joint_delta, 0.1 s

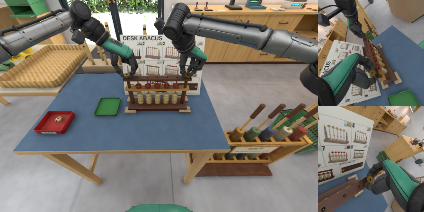R joints 106 24 -92 83 62 -104 109, 601 -114 191, 0 2 -100, 59 -81 -2, 18, tips 15 30 124, 23 61 125, 6 64 125, -10 42 56, -22 42 51. L joints 100 38 -83 69 116 -75 -55, 598 135 191, 1 2 -100, -11 99 2, 17, tips 16 -30 124, 24 -63 125, 6 -62 125, -10 -42 56, -22 -41 51. Torso joints 208. Base. Camera 159 0 475, 68 0 -74, 0 -100 0

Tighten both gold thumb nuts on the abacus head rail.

R484425519380522403630485t500516495i499494498m500491496r499501499l500500500 L492411527350534352283485t499486495i498510497m501507497r500499499l501501501 B500500500
